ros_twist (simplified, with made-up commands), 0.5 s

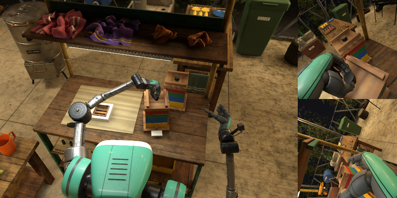R 524 -293 397, 63 77 10, 75 -56 -36, 96, tips 15 -12 123, 21 106 124, 4 106 125, -13 107 122, -28 104 102. L 647 36 270, 0 -22 -98, -98 18 -4, 24, tips 15 -27 124, 21 -66 126, 3 -65 125, -13 -59 121, -28 -61 110. Base. Camera -278 -213 1264, 65 21 -73, 30 -95 0

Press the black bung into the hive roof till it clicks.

right_twist: {linear: {x: 0.000, y: 0.000, z: 0.000}, angular: {x: 0.00, y: 0.00, z: 0.00}}
right_gripper: {position: 0.096}
right_thumb: {thumb_x: 0.000, thumb_y: 0.000, thumb_z: 0.000}
right_index: {index_x: 0.000, index_y: 0.000, index_z: 0.000}
right_middle: {middle_x: 0.000, middle_y: 0.000, middle_z: 0.000}
right_ring: {ring_x: 0.000, ring_y: 0.000, ring_z: 0.000}
right_little: {little_x: 0.000, little_y: 0.000, little_z: 0.000}
left_twist: {linear: {x: 0.002, y: 0.000, z: -0.014}, angular: {x: 0.02, y: -0.03, z: 0.00}}
left_gripper: {position: 0.009}
left_thumb: {thumb_x: 0.000, thumb_y: 0.000, thumb_z: 0.000}
left_index: {index_x: 0.000, index_y: 0.000, index_z: 0.000}
left_middle: {middle_x: 0.000, middle_y: 0.000, middle_z: 0.000}
left_ring: {ring_x: 0.000, ring_y: 0.000, ring_z: 0.000}
left_little: {little_x: 0.000, little_y: 0.000, little_z: 0.000}
cmd_vel: {linear: {x: 0.000, y: 0.000}, angular: {z: 0.000}}
